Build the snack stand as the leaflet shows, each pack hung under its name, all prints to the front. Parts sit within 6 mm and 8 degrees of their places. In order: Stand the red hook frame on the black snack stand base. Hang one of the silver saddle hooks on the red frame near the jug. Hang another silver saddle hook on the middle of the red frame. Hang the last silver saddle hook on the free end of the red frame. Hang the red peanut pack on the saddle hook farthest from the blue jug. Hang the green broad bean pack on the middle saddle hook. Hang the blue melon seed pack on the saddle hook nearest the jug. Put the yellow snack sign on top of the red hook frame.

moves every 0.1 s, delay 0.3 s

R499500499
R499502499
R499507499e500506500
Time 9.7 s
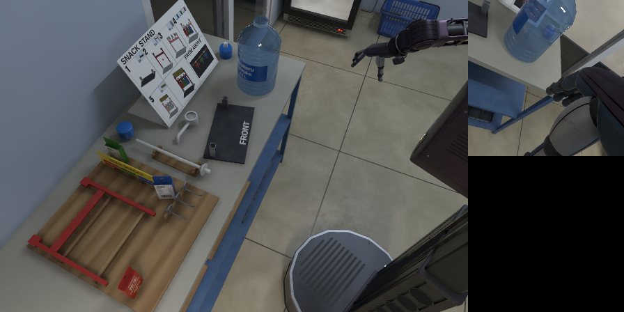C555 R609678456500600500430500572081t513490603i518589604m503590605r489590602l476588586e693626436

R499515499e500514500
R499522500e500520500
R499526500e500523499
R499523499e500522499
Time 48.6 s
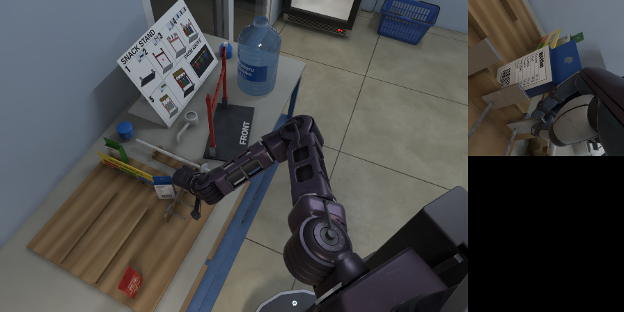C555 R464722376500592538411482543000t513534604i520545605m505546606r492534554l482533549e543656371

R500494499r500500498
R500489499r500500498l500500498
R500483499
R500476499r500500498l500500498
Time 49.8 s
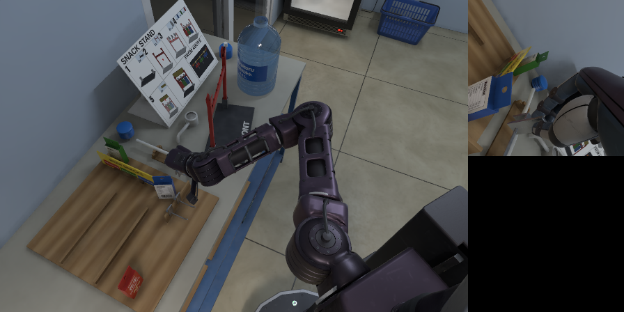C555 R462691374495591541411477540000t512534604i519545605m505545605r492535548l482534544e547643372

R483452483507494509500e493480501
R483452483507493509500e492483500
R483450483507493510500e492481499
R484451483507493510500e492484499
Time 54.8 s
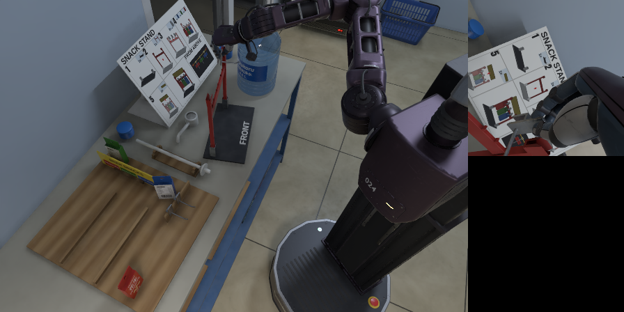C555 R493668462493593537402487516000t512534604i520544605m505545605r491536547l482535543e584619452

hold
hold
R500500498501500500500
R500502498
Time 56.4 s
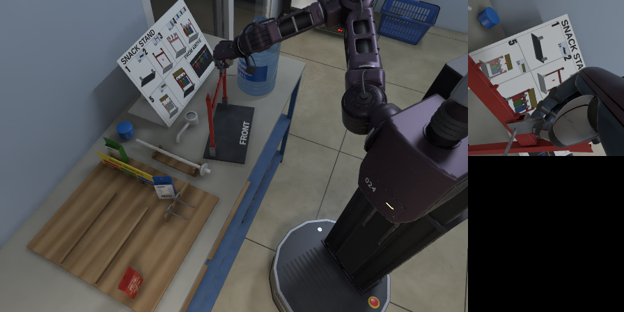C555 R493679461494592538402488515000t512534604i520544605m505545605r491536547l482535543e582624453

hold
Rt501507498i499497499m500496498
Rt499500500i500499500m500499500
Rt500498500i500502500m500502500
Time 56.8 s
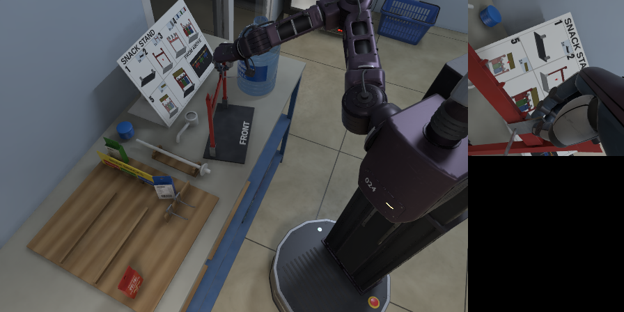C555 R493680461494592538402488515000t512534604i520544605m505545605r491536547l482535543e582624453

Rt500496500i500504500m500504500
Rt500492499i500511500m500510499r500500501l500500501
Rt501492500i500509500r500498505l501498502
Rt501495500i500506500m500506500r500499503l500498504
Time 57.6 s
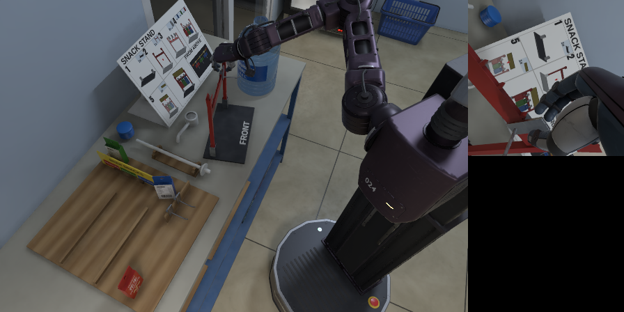C555 R493680461494592538402488516018t513524604i520555605m505555605r491535551l482533546e582624453

R500491497r500500501l500500501
R501484495r500500501l501500501
R501478494501501500500
R502471492501503502500
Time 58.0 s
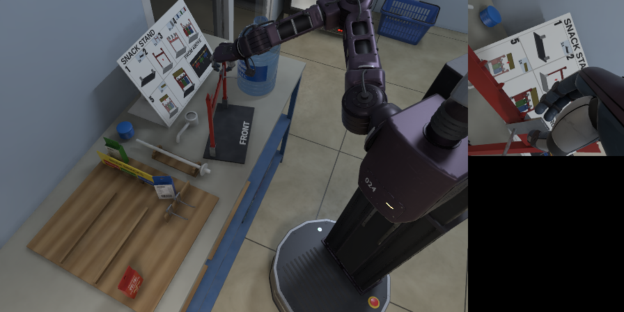C555 R493679461494592538402488515018t513524604i520555605m505555605r491534555l481534549e582624453

R504466490501505505500l500499501
R507461488501507509500
R509457487501510512500
R510455486502512513500
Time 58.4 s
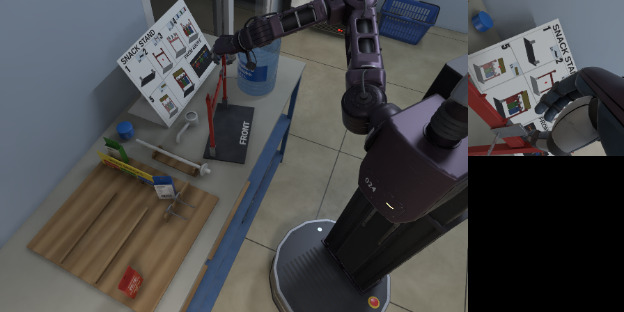C555 R494667458493592539403484519018t513524604i520555605m505555605r491534555l482533549e585620452

R509455485502512513500e507499499
R508460487502511512500e505495498
R507467489501509510500e504486495
R505477492501506507500e504483494
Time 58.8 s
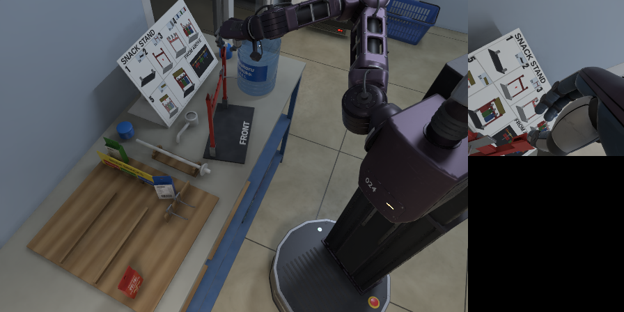C555 R498649453483589543412467533018t513524604i520555605m505555605r491534555l482533550e589619451

R502489495
hold
hold
hold
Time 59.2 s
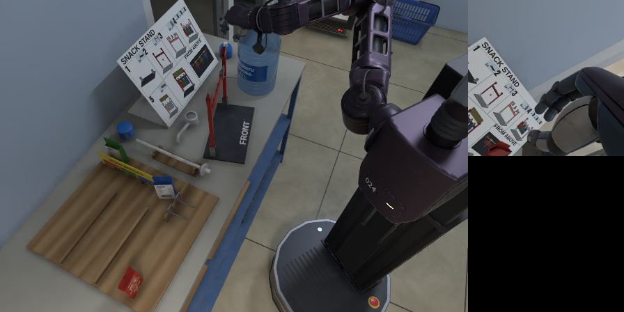C555 R500639450477586545419458540018t513524604i520555605m505555605r491534555l482533550e591614449

hold
hold
R499500497
hold
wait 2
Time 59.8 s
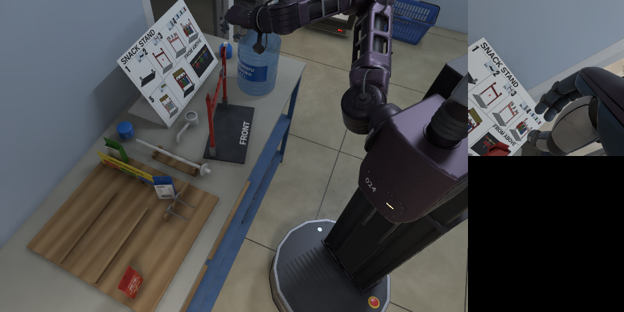C555 R499639450478586545419458540018t513524604i520555605m505555605r491534555l482533550e591614449

B502501500
B507506500
R499499498 B516512500
B524518500
B532524500
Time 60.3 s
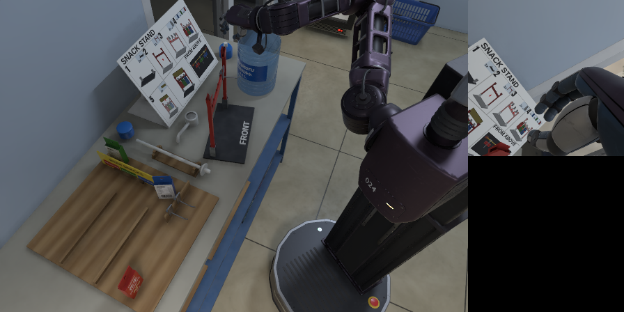C555 R499640450477586545419458540018t513524604i520555605m505555605r491534555l482533550e590614448

B538530499
B545534499
B550538499
B553540500
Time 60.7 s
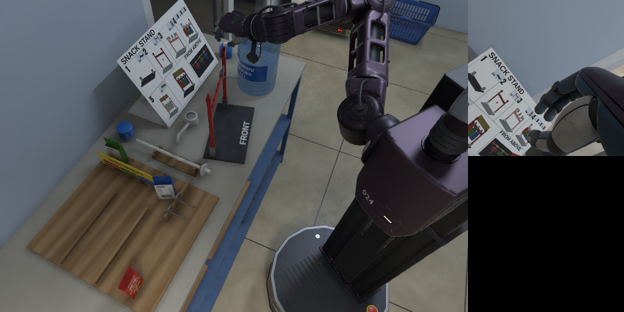C555 R493639437478586545419458540018t513524604i520555605m505555605r491534555l482533550e583613434

B554541500
B555542499
B555542499
B552540499
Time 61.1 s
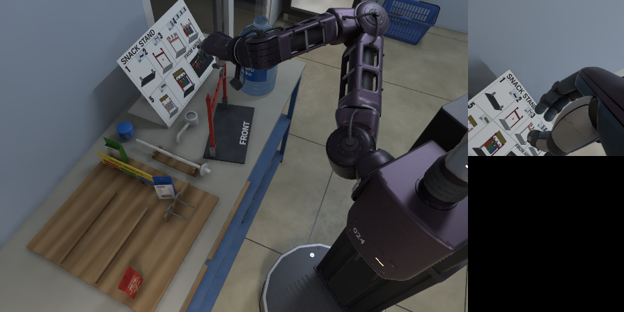C555 R483639413478586545419458540018t513524604i520555605m505555605r491534555l482533550e573613408

B550538500
B545535500
B540531500
B534526499
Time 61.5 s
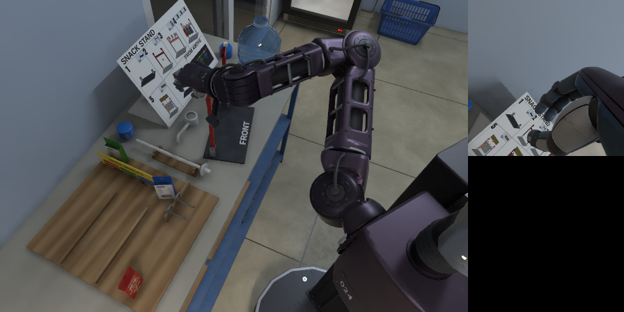C555 R470639384478586546419458540018t513524604i520555605m505555605r491534555l482533550e562614383

B526519499
B518514500
B510508500
hold
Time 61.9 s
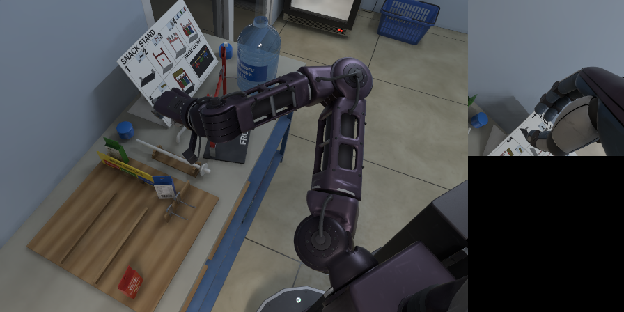C555 R463639368478586546419458541018t513524604i520555605m505555605r491534555l482533550e554614366

hold
hold
hold
hold
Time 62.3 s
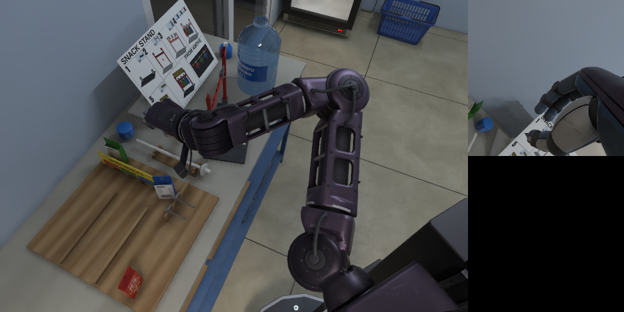C555 R462639364478586545419458541018t513524604i520555605m505555605r491534555l482533550e553614363

hold
hold
hold
R499512499500500499500
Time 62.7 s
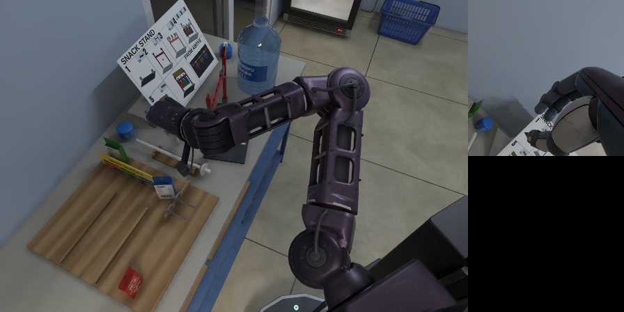C555 R462639364478586545419458541018t513524604i520555605m505555605r491534555l482533550e553614363

R499526499499500497500
R498541499498500496500
R498549500498500495500
R497554499497500495500
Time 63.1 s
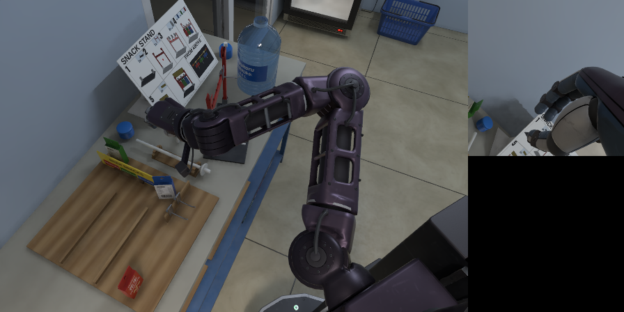C555 R462643364479587545419459541018t513524604i520555605m505555605r491534555l482533550e553615363

R498555499497499494500
R498556499497499494500
R498555500498500494500
R498554500498500495500
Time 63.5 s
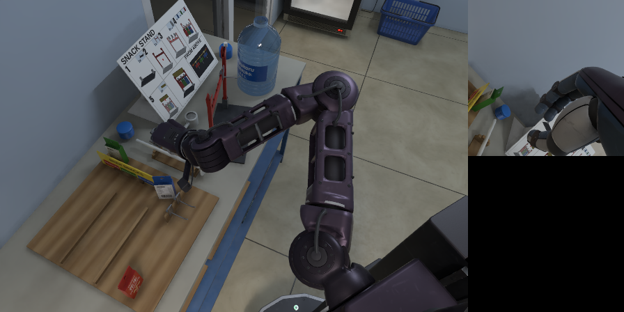C555 R461663365485589542416466542018t513524604i520555605m505555605r491534555l482533550e548620365

R498555500497500495500
R498553500497500495500
R498552499498500495500
R499545499499500496500
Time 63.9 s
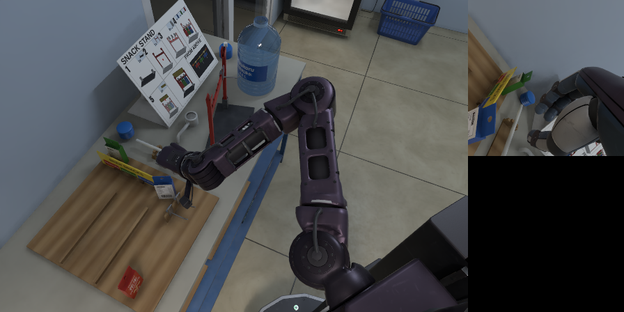C555 R461686365491592539413474542018t513524604i520555605m505555605r491534555l482533550e540626367

R499538499e480516500
R500529499499500499500
R500519499
R500510498
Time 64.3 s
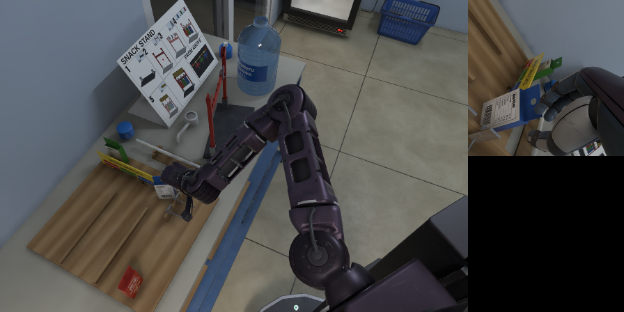C555 R460707365497593536412481543018t513524604i520555605m505555605r491534555l482533550e530632368

hold
hold
hold
hold
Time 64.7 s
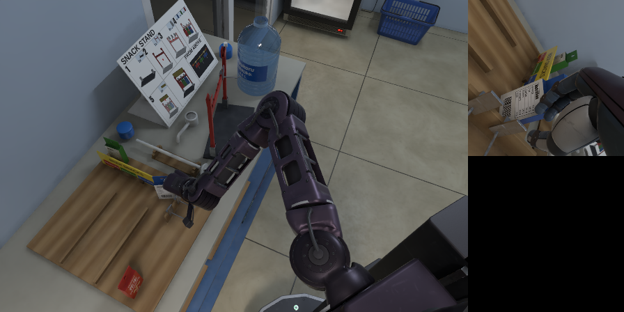C555 R460714365498593536412481543018t513524604i520555605m505555605r491534555l482533550e527634367

hold
R501499500
hold
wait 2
R498502499
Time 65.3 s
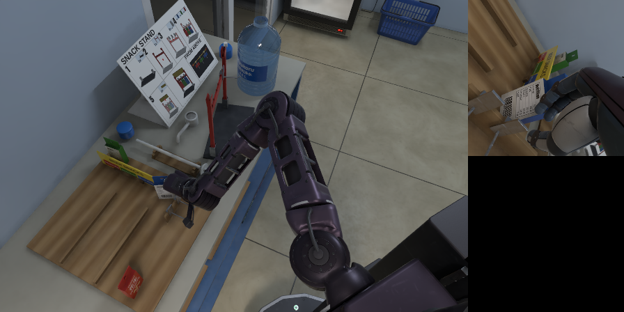C555 R461714366498593536412481543018t513524604i520555605m505555605r491534555l482533550e527634368

R497504499
R496507498
R497510498500500499500
R499512499
R500512499
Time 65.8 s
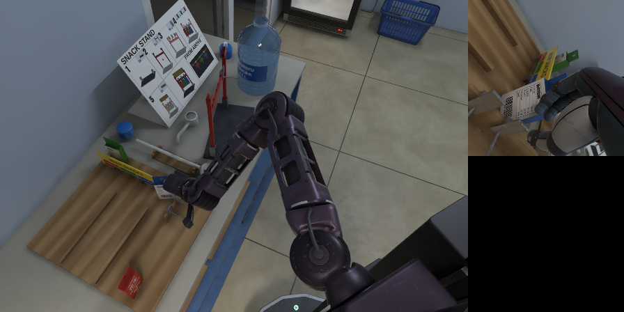C555 R459716365498593536412481543018t513524604i520555605m505555605r491534555l482533550e525635367

R500511499
R500508499
R500505499
hold
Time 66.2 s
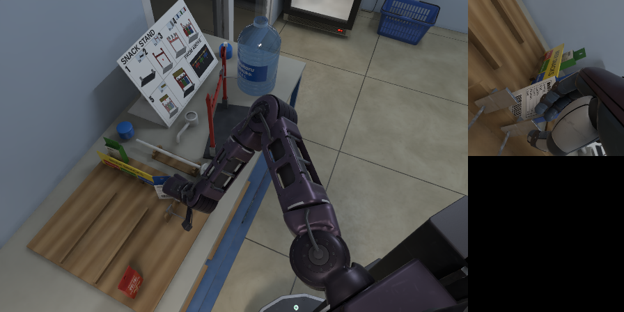C555 R459720366499593536412482543018t513524604i520555605m505555605r491534555l482533550e522636367

hold
hold
Rt500504500i500495500m500495500
hold
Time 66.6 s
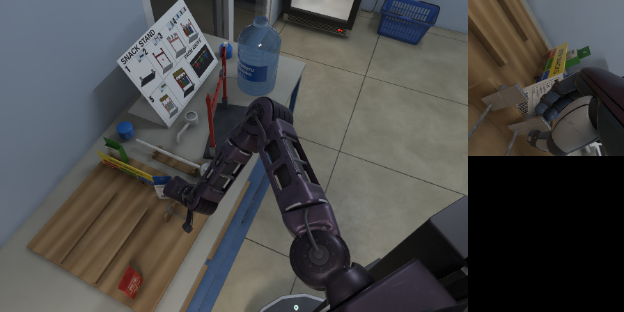C555 R459722366499593535412482543018t513524604i520555605m505555605r491534555l482533550e521637366

Rt500504500i500495500m500495500
Rt500504500i500495500m500495500
Rt500504500i500495500m500495500
Rt500504500i500494500m500495500
Rt500504500i500494500m500495500
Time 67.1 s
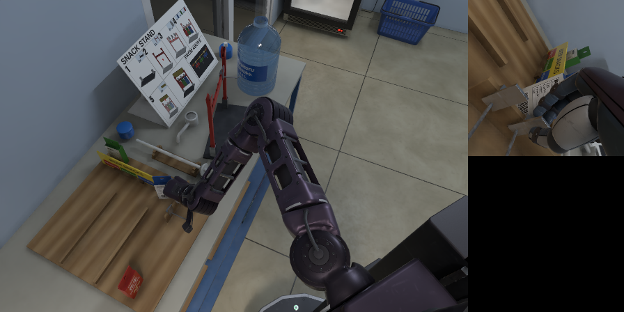C555 R459722366499593535412482543007t513529604i520548606m505549605r491534555l482533550e521637366

Rt500504500m500495500
Rt500503499i499498499m500499499
Rt501509496i498496497m500497497r500500498l501500499
R501498499t501514494i498493497m499494496l501500498
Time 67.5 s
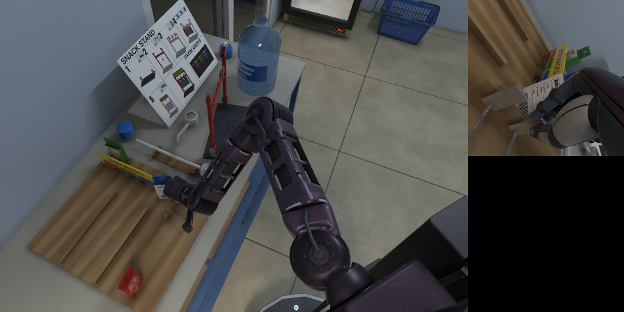C555 R459722366499593536412482543000t513532605i521544606m505545606r491534555l482533550e521637366

R501494499t501515494i498493496r500500497
R500488499i498492497m499493497l501500498
R500483499r500500498l501500498
R500476499r500500498
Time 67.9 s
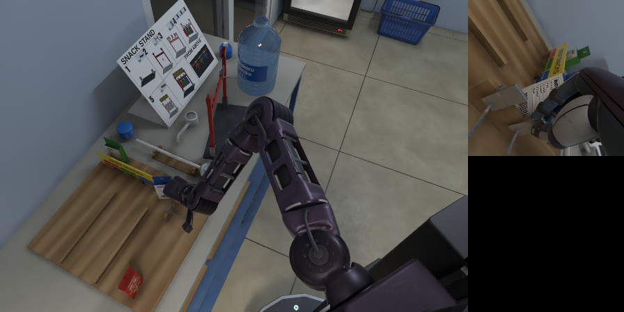C555 R459721366499594535412482543000t513533604i520544606m505545605r492534554l482533548e522636367

R500467499r500500498l500500498
R500458498
R500451498500499500500t502514495r500500498l500500498e526485501
R498447497500498500500e525486500
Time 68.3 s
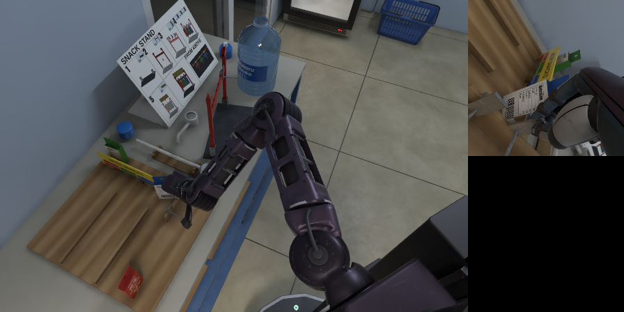C555 R459712366499594535412482543000t512533604i519544606m504544605r492534551l483533546e527633367

R496446496500497500500
R494446494500496499500r500501498l500501499
R493446493500496499500
R493446493500496499500
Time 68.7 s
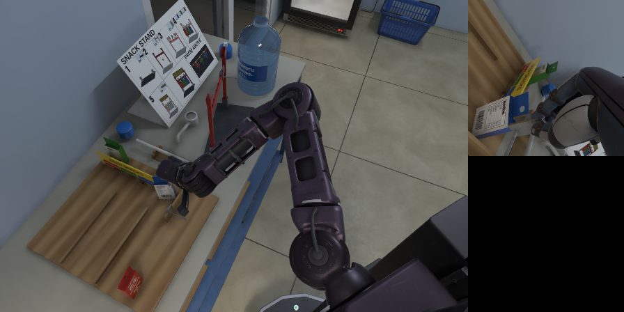C555 R459691365498594535411482541000t513533604i519544606m504544605r492533549l482533545e537627367

R494446493500496499500
R494446493500496499500e504478494
R493447493500496499500e501475492
R493452494500496499500e500472490
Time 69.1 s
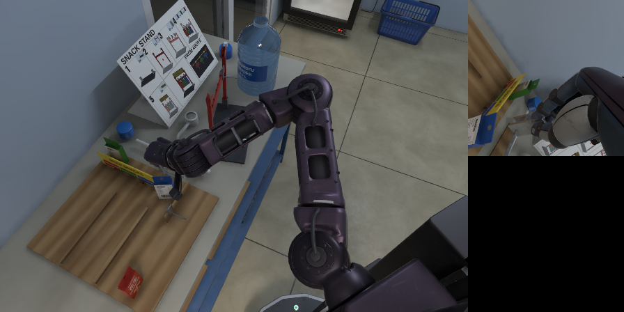C555 R456668362497594535408484536000t513533604i519544606m504544605r492534548l482534544e541620366

R494460494499496499500e500477491
R496473496
R498488498
R500497499
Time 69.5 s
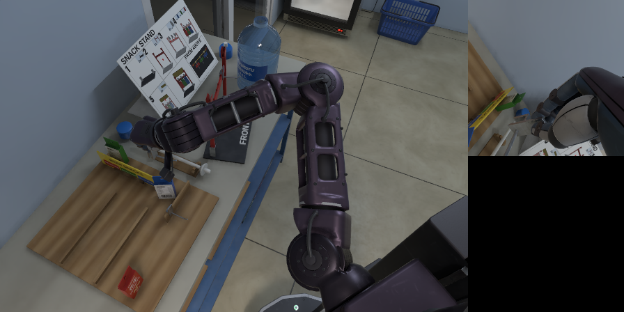C555 R453647360497594534406486530000t513533604i519544606m504544605r492534548l482534544e541609362

hold
hold
B498498500
B492494500
B484488500
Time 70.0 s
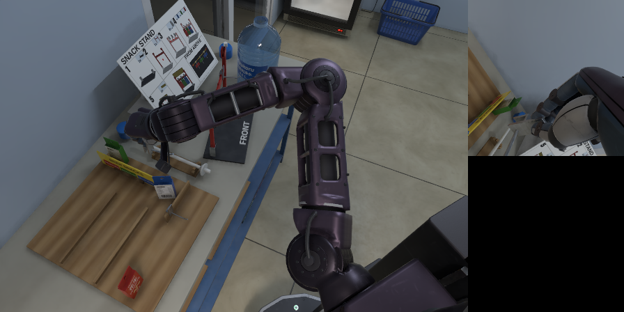C555 R453646360497594534406486530000t513533604i519544606m504544605r492534548l482534544e541608362

B476481500
B468475501
B460469501
B454465501
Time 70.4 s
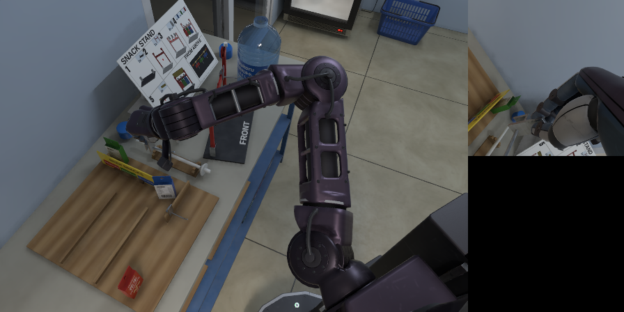C555 R456646366497594534406486530000t513533604i519544606m504544605r492534548l482534544e544608369

B450462501
Rt501513495i499492496r500501499l500501499 B448460501
B445458501
B446458501
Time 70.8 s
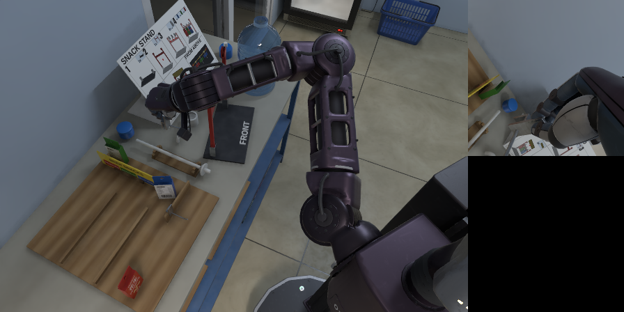C555 R465646388497594534406486530000t513533604i519544606m504544605r492534548l482534544e553608390

B447459500
B449461500
B452463501
B458467501
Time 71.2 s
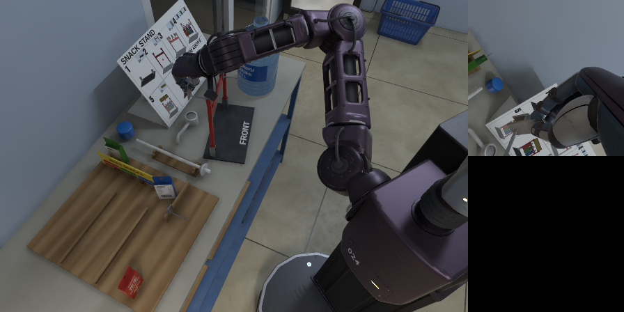C555 R477646414496594534406486530000t513533604i520543605m504544605r492535547l482535543e564608416

B465473501
B472478500
B480485500
B488491500
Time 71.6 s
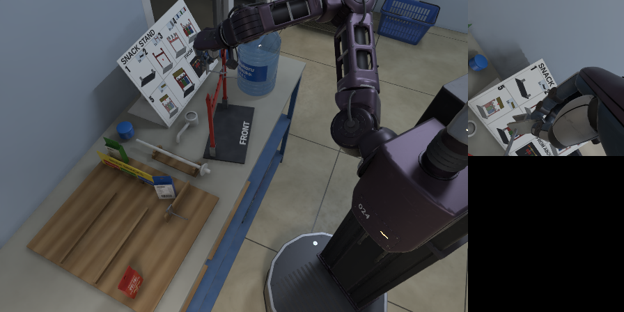C555 R486646436496594533405486529000t513533604i520543605m504544605r492535547l482535543e573608438

hold
hold
hold
hold
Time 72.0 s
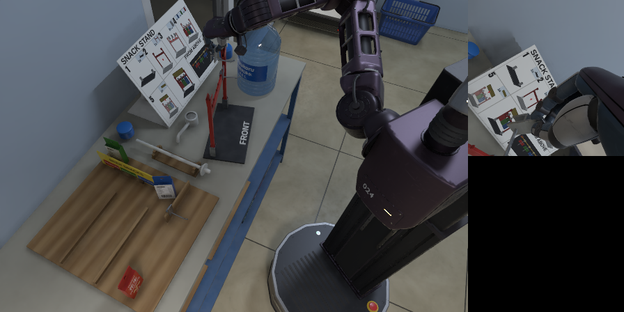C555 R489646442496594534405486529000t513533604i520543605m504544605r492535547l482535543e576608444

hold
hold
hold
hold
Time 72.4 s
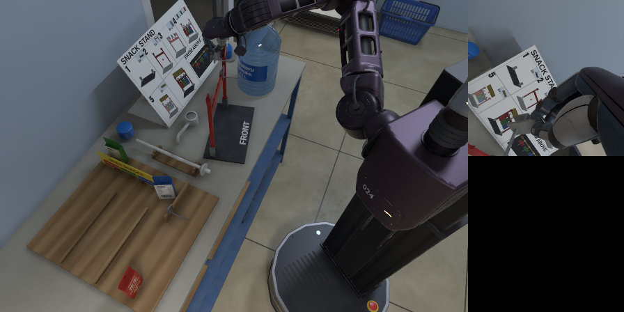C555 R488646442496594534405486529000t513533604i520543605m504544605r492535547l482535543e576608444

R501511499501498499500
R502523501502495498500
R502534502503492498500
R502540502503492498500
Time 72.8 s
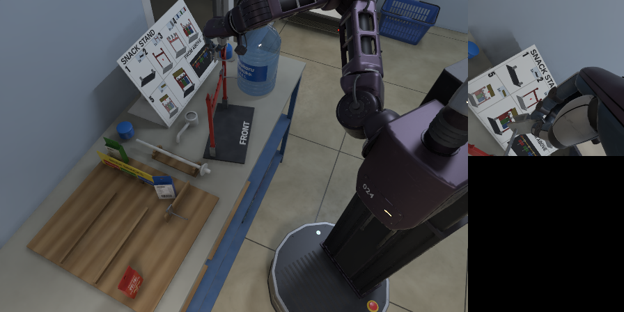C555 R489647442496594534405486528000t513533604i520543605m504544605r492535547l482535543e576608444

R502540501502493498500
R502534500502495498500
R501525499
R500518498
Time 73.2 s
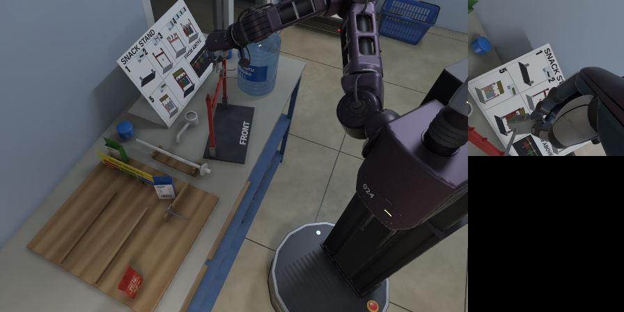C555 R489661443496593537403488519000t513533604i520543605m504544605r492535547l482535543e577612446

R500509498
hold
hold
R500499499
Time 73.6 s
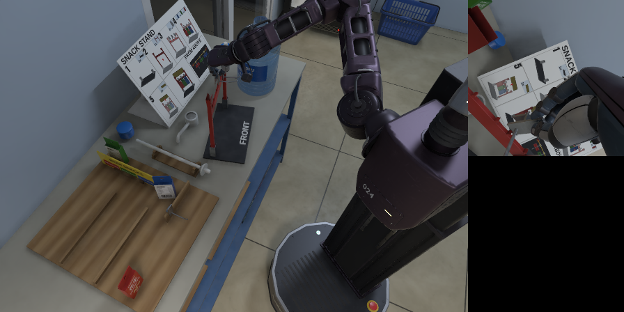C555 R490671444496592538402489516000t513533604i520543605m504544605r492535547l482535543e576615447

hold
R499500499
R499502499499501500500
R499504499
R499505500
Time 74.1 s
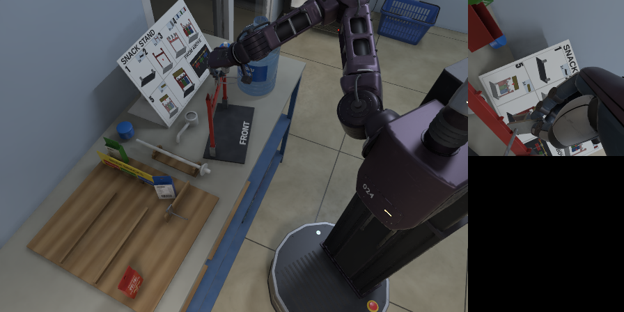C555 R490671444496592538402489516000t513533604i520543605m504544605r492535547l482535543e576615447

R500506500500501499500
R500507499
R500508498
R499508498
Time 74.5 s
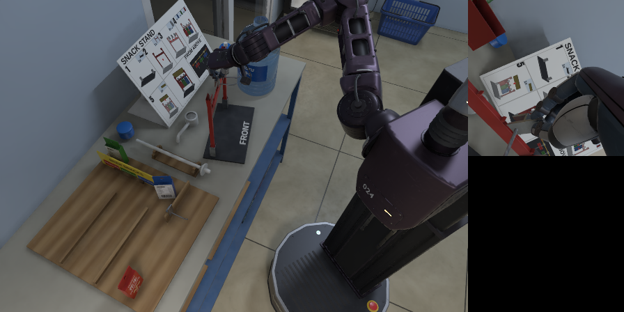C555 R490673444497593537402490517000t513533604i520543605m504544605r492535547l482535543e575615447

R500509499
R500510499
R500510498
R500508498
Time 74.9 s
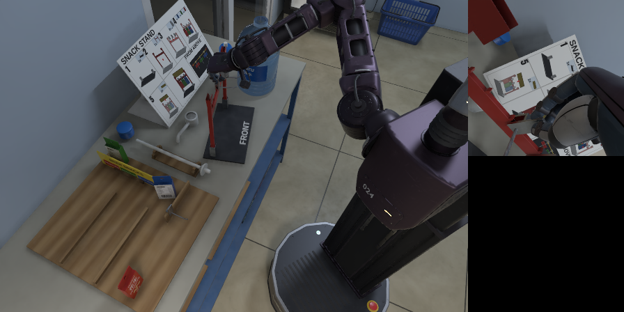C555 R489677444497593537402490517000t513533604i520543605m504544605r492535547l482535543e574617448

R500506499
hold
hold
hold
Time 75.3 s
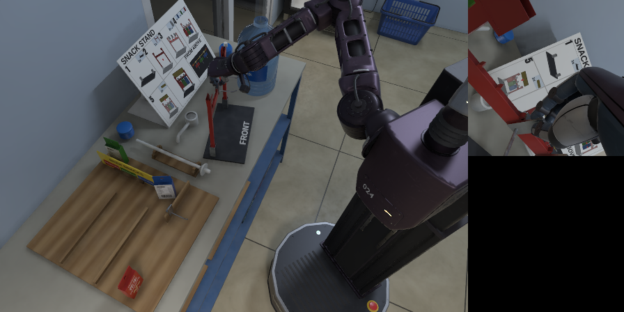C555 R489680444497593537402490517000t513533604i520543605m504544605r492535547l482535543e573618448

Rt501507497i498496498m500496498
Rt500501500i500499500m500499500
Rt500498500i500502500m500502500
Rt500496500i501504500m500505500
Rt500492500i501511501m500510500r500500501l500500501
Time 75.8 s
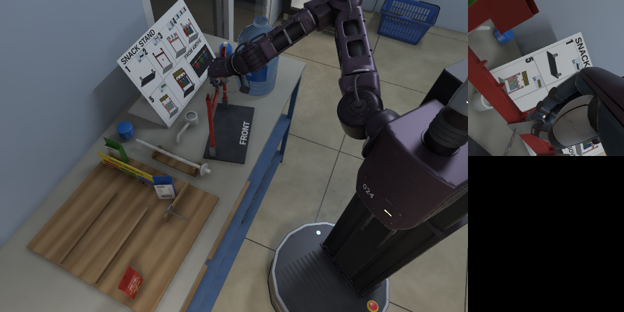C555 R489680444497593537402490517000t512532604i520544605m504545605r492535547l482535543e573618448

Rt500491500i500510500r500499505l501498502
Rt500495500i499507500m501506500r500500504l500498504
Rt500499500r500499503l500499503
Rr500500502l500500502
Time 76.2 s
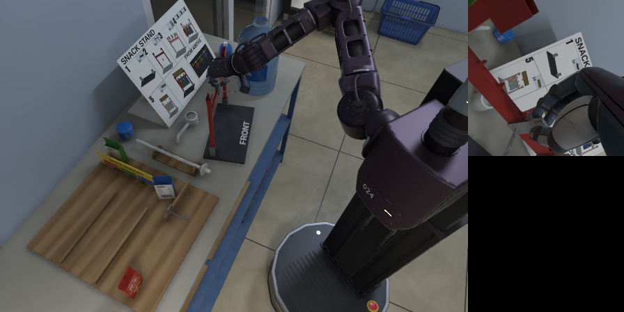C555 R489680444497593537402490517017t512524604i521554606m504554605r492534550l482534544e573618448

Rl500501503
Rr500500502
Rl500500502
R500496498r500500502
R500490496
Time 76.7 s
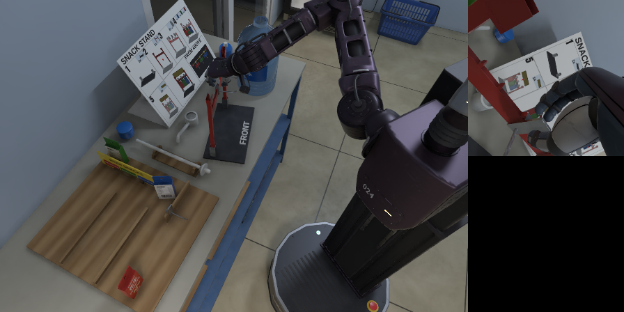C555 R489680444497593537402490517018t512524604i520555605m505555605r492534552l482533548e573618448

R500482494r500500502l501500501
R500476490499501500500
R499472483498502501500
R497471474495503501500e496499500
